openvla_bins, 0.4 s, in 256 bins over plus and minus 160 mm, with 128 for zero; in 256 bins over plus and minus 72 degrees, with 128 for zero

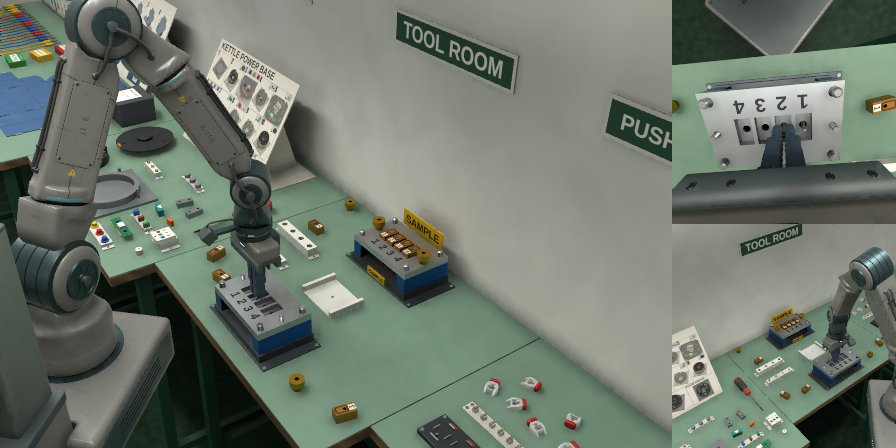R -148 120 1414, 0 85 53, -55 -44 71, 3. Base. Camera 943, 0 -85 -53

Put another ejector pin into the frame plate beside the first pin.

128 131 130 128 128 128 34 128 128 128
